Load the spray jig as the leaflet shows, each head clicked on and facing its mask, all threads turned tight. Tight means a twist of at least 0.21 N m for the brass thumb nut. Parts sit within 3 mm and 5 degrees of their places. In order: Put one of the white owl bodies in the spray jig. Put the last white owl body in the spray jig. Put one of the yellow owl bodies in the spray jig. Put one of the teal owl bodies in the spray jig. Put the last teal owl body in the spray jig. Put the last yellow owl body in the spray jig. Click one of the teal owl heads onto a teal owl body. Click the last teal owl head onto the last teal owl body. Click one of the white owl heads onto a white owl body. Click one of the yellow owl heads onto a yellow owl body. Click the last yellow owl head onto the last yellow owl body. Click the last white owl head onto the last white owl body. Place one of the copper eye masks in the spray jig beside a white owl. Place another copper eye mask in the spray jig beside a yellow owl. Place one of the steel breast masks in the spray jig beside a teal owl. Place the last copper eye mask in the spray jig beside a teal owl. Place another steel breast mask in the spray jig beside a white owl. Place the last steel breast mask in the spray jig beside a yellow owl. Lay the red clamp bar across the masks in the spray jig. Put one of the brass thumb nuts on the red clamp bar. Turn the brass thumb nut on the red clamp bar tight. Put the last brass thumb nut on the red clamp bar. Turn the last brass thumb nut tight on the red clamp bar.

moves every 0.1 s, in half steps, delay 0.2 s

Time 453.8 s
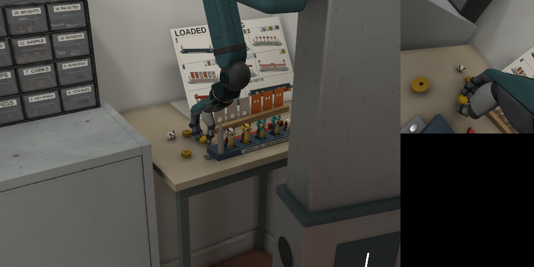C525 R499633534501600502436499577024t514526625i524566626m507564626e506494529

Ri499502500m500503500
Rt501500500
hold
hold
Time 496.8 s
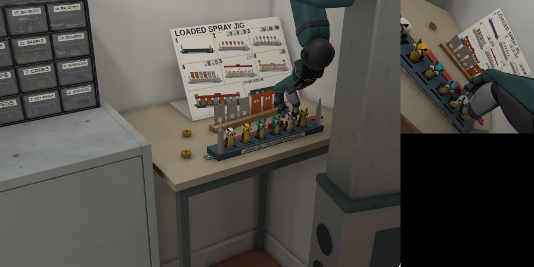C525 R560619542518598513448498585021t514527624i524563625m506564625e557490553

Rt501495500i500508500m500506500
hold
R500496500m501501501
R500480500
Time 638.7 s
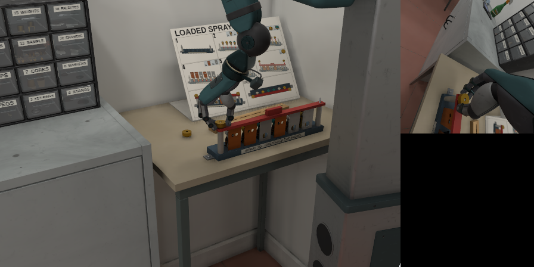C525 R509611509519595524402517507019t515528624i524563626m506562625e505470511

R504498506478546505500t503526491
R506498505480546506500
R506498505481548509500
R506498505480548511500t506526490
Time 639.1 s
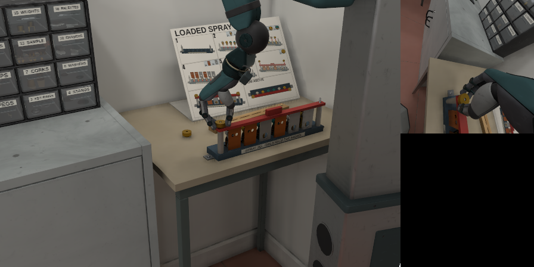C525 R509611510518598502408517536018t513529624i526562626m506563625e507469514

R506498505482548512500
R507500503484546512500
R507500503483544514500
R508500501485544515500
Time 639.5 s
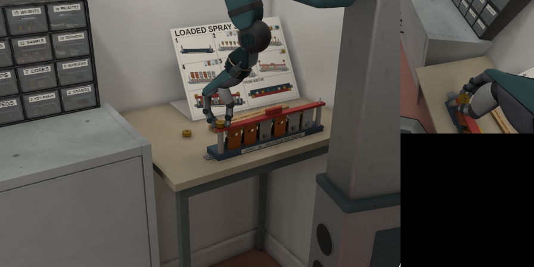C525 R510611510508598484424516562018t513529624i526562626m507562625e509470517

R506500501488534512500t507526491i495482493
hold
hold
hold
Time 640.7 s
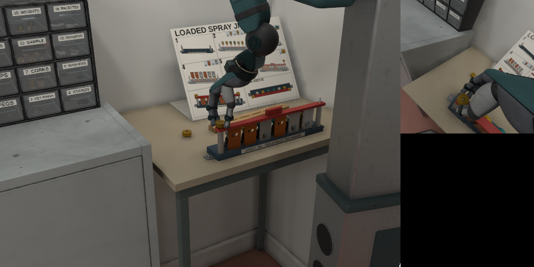C525 R510611510494597475441517579032t515522624i525569626m506569624e510472519

R496498498512468488500
R492498494523434477500i500498500
R491498491533412475500
R494498489538406478500
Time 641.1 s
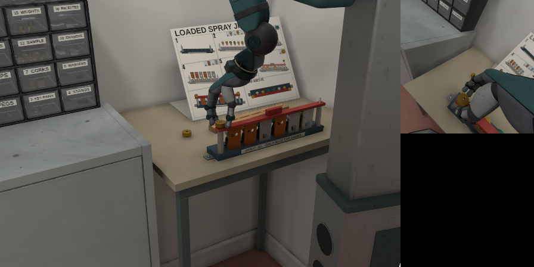C525 R510611510502598480430516570036t515521624i524573625m506572625e509470517

R496500489540408483500
R498502490536420488500
R500502491523452493500
hold
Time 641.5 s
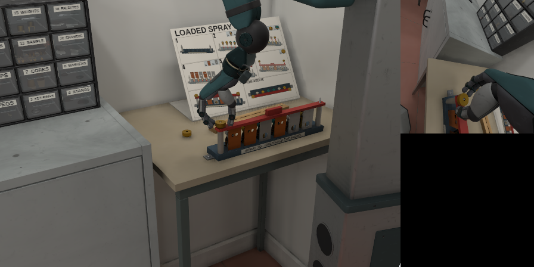C525 R509611510519597515403516518035t515522624i524571625m506572625e506470512

hold
R500500500500500500500
hold
hold
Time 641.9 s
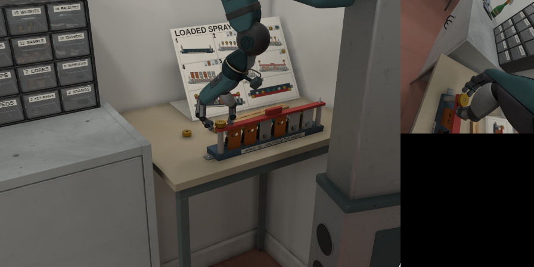C525 R509611509518595525402518506035t515522624i524571625m506572625e505470511

Rt500504500i500495500m500495500
hold
Rt500504500i500495500m500495500
Rt500503500i500495500m500495500
Rt500501500i500495500m500495500
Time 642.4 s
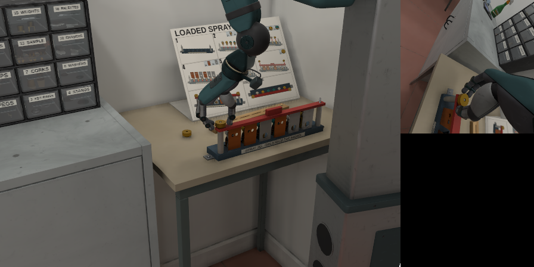C525 R509611509518595525402518506028t515525624i524567625m506567625e505470511

Rt500498500i500495500m500495500
Ri499500500m500498500
Rt501510498i499495498m500497498
Rt502521495i498490497m500492496
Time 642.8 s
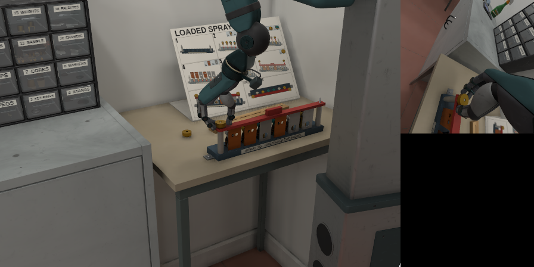C525 R509611509518595525402518506025t515524624i524564626m506563626e505470511

Rt502524493i498488496m499490495
Ri498488496
Rt501522493i498487496m499489496
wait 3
Rt501519494i498489496m500491496
Rt501518495m500492497
hold
Rt500518495
R504498500
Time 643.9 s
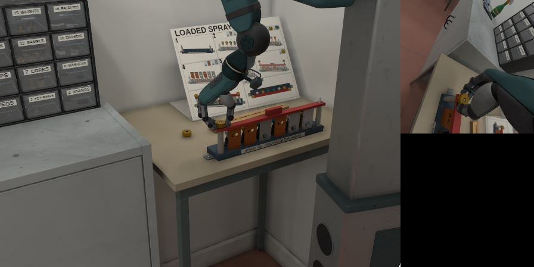C525 R509611509518595525402518506020t516527624i525563625m506561625e505470511

R506498501500502500500
R506498501493516501500t500520494i497488496m500490496
R504498502483532503500t500522493i497485496m500489495
R503498503479542504500t501524491i496484494m500487494
R505498504478546505500
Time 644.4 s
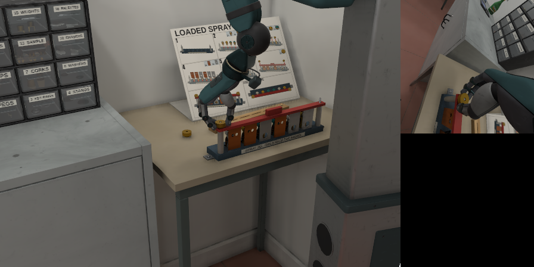C525 R509611509519597517403517516019t514529624i525564626m506562625e506470512

R504498506480546506500t504524491
R506498507481546509500
R506498505481548509500
R508500506480548511500
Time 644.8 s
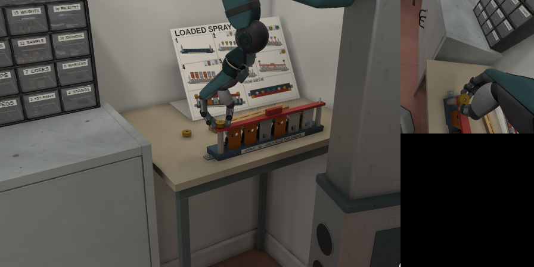C525 R509611510517599497411516543018t512529624i524563625m506562625e507469514

R508500506482548512500t507524492i497485495
R509500504483546514500
R509500504485544515500
R508500501485540513500
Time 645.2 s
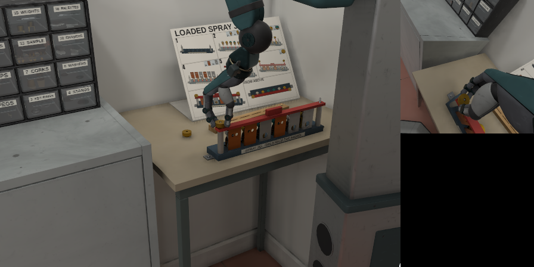C525 R510611510504598481428516568018t511529624i524563626m506562624e509470517

R506500501490526509500t509524491i497484494m499488495
hold
hold
Rt508518494i498488496m500491496
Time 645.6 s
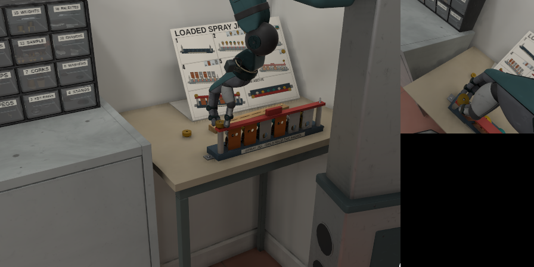C525 R510611510494597475441517579017t511529623i524563625m506561624e510472519

Rt503506499i499496499m500497499
Rt500499500i500501500m500501500
Rt500497500i500503500m500503500
Rt500495500i500505500m500505500
Rt503492500i500508499m500509500
Rt503495501m500509501
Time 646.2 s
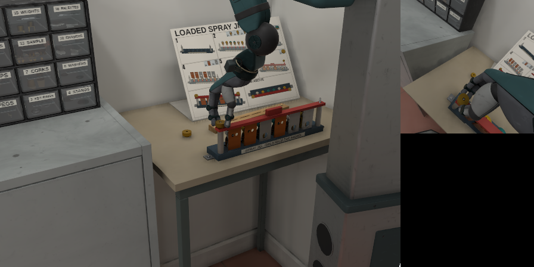C525 R510610510494597475441517579022t510528623i524565626m506564625e510472519

Rt503498501i500504500m500505501
R500500500i500501500
Rt502501500m500499500
Ri500499500
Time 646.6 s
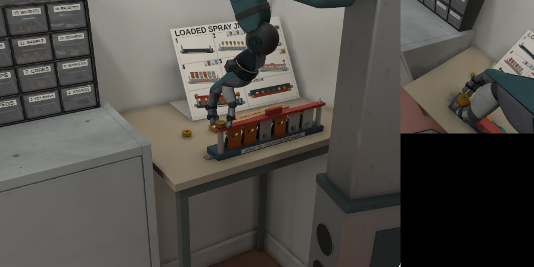C525 R510611510494596474441517579035t514522624i524572625m506572625e510472519

Rt501500500
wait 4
R496498500511468490500
R490498498525432478500
R489498495536410474500
R493500490539406476500
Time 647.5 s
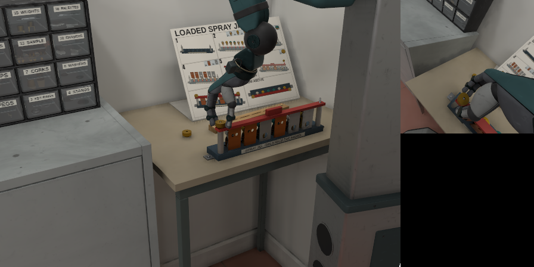C525 R510610510506598483426516565035t515522624i524572625m506572625e509470517

R496500489539410482500
R499502488536422488500
R500502491523452493500
R500500496510480498500
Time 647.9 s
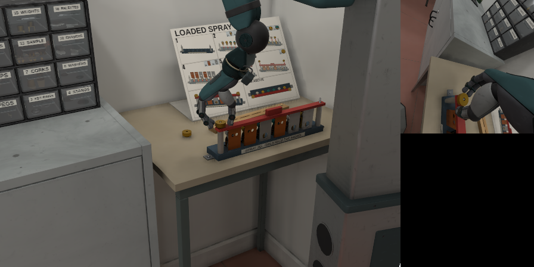C525 R509611510519596519402517513035t515522624i524572625m506572625e506470512

hold
hold
Rt500505500i500495500m500495500
hold
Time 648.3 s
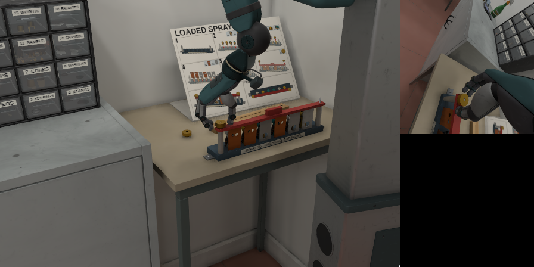C525 R509611509518595525402517505035t515522624i524572625m506572625e505470511

Ri500495500m500495500
Rt500504500i500495500m500495500
Rt500504500i500495500m500495500
Rt500499500i500498500m500495500
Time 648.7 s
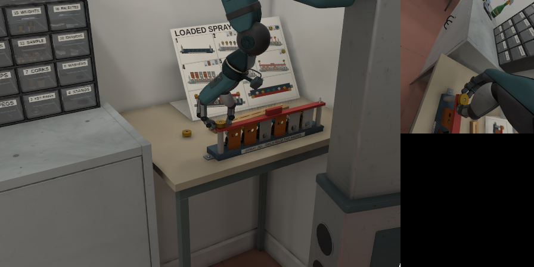C525 R509611509518595525402517506024t515526624i524566625m506566625e505470511

Ri500501500m500495500
Rt500502500i500498500m500499500
Rt501512497i499493498m500496497
Rt502520494i498489497m500492496
Rt502521494i498489497m500491496
R500500500
hold
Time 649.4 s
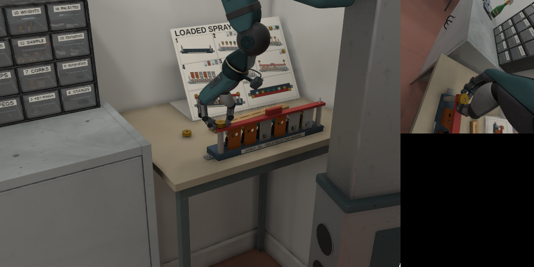C525 R509611509518595525402517506019t515529624i524564626m507561625e505470511

hold
Rt502519494m499492497
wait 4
R503498499
R504498500498504499500t502521493i498489496
R505498502491518500500i498488496m500491496
R505498504483532503500t503523492i498486495m500490495
R505498504481540504500t504525491i498485495m499488495
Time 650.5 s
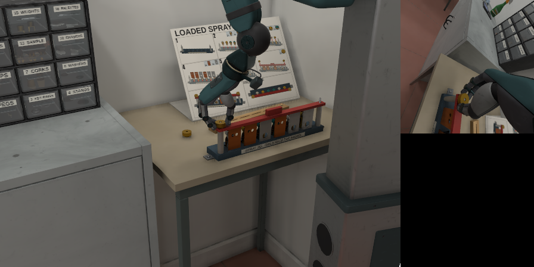C525 R509611509519596521402517510018t514529624i524564626m506562625e505470511

R505498504478544505500
R504498506479548508500t506525491m499487495
R506498507479548508500t508525491
R506498505481546509500
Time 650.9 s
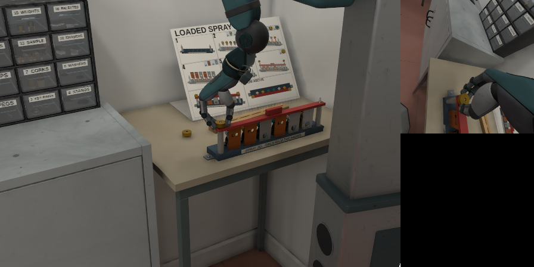C525 R509611509518598502408516537018t510530624i525563625m506562625e507469514

R506500505482548512500
R508500506482548512500t511526490
R509500504483548514500
R509500504483546514500
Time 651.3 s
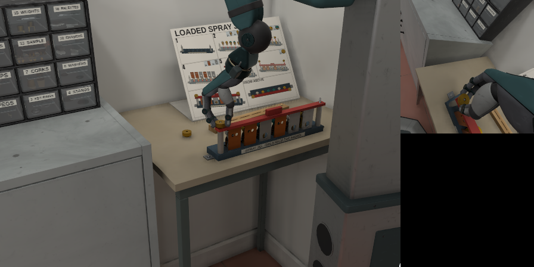C525 R510611510508598484423516562017t509530624i525562625m506562625e508470516

R508502501485540513500
R506502501490526509500t514525491
Ri496486494m500486494
R502500501
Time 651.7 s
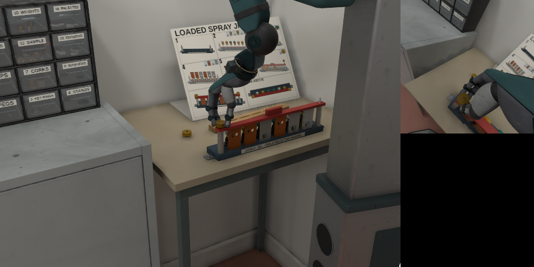C525 R510611510494597475440516578016t508532623i526562625m506562625e509472518

Rt516524491i496485494
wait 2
R500500500500500500500t517525491
hold
Rt518525490
hold
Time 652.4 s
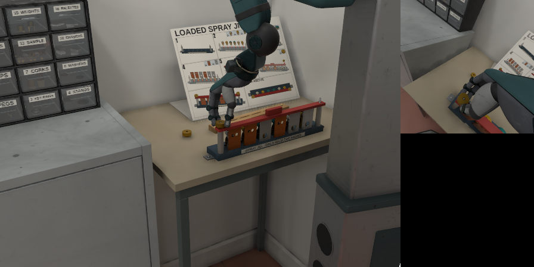C525 R510611510493597475440516578016t509531623i525563625m506562625e509472519

Rt511516496i497490497m500492497
Rt502503500i499498500m500498500
Rt500498500i500502500m500502500
Rt500497500i500504500m500503500
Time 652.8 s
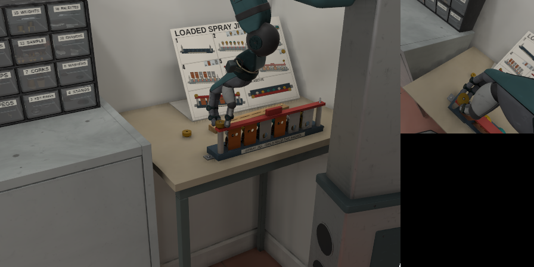C525 R510611510493597475440516578017t509531623i526563625m506562625e509472519

Rt502492500i500508500m500508500
Rt505491500i500508499m500509500
Rt506494501i499505500m500508500
Rm500502500
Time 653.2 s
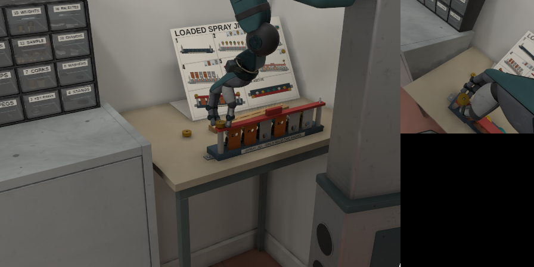C525 R510611510493597475441516579028t509525623i526569626m506568625e509472519

Ri499500500
Rt501501500i499499500
hold
hold
hold
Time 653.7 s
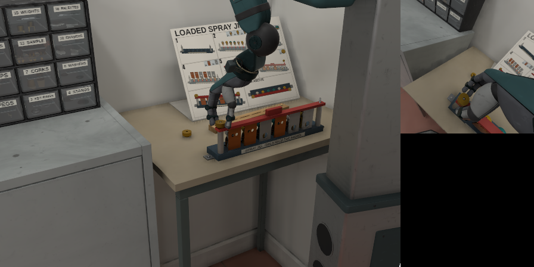C525 R510611510493597475441516579035t514522624i524571625m506572625e510472519

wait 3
R495498498512468488500
R490498498523434477500
R489498495534412473500
R493500490539406476500
R496500489540408483500
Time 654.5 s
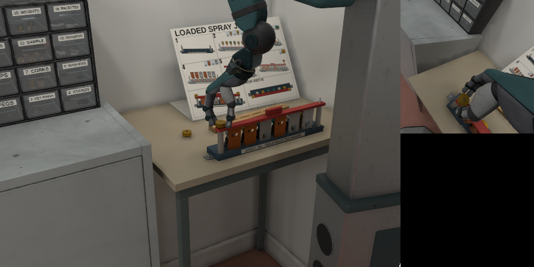C525 R509611510509599486421516560035t514522624i524571625m506572625e508469516

R499502488536420488500
R500502491523452493500
R500500496510482498500
hold
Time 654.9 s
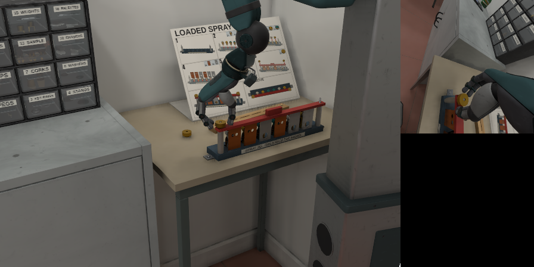C525 R509611509519596522402517509035t515522624i524571625m506572625e505470511

R500500500500500500500
Rt501504500i500495500m500495500
hold
Rt500504500i500495500
